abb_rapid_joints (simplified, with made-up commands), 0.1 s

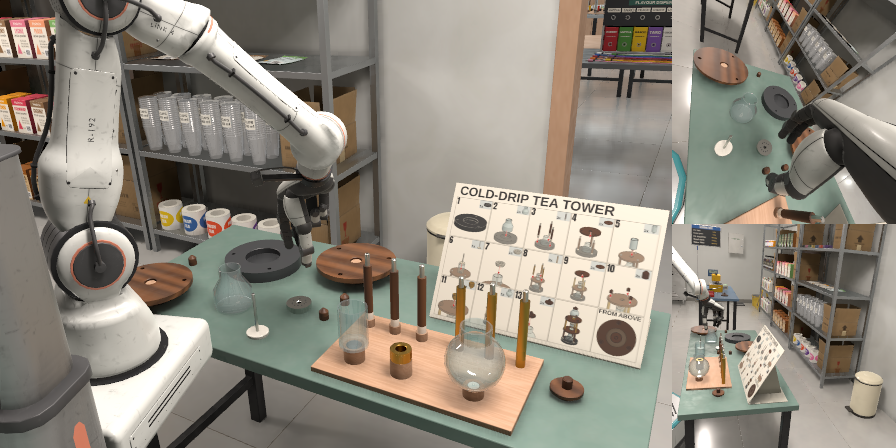R joints 44 6 128 36 56 -127, 447 -193 191, 0 -1 -100, 85 53 -1, 72, tips 21 20 176, 33 113 178, 9 113 178, -14 57 94, -30 55 85. Torso joints 474. Camera -640 -561 731, 89 24 -39, 23 -97 -5
MoveAbsJ [44.2,6.1,128.1,35.9,56.0,-127.3], v10, fine, tool0;
g_MoveTo 71.7;
Set_thumb [21.5,20.0,176.4];
Set_index [33.3,112.8,177.7];
Set_middle [8.6,113.3,177.5];
Set_ring [-14.1,57.0,94.0];
Set_little [-30.5,55.3,85.0];
Set_torso [474.0];

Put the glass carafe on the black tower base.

MoveAbsJ [37.7,7.0,129.3,38.1,54.9,-128.6], v400, fine, tool0;
g_MoveTo 72.1;
Set_thumb [21.6,19.7,176.4];
Set_index [33.3,113.0,177.7];
Set_middle [8.6,113.5,177.5];
Set_ring [-14.2,57.0,94.0];
Set_little [-30.1,55.3,85.2];
